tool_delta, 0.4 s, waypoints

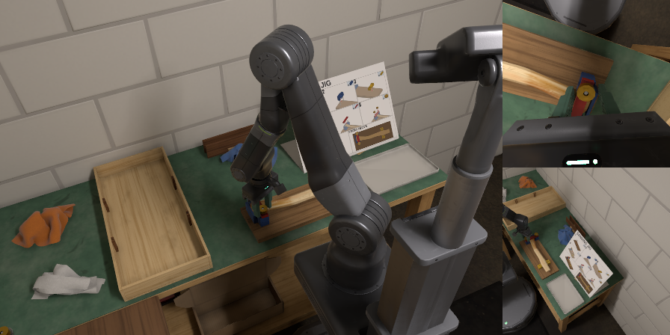R -35 960 894, 0 100 1, -70 1 -72, 40. Base. Camera 1050, -5 66 75, 100 7 0

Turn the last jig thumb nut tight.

R499500500500500500460 B500500500
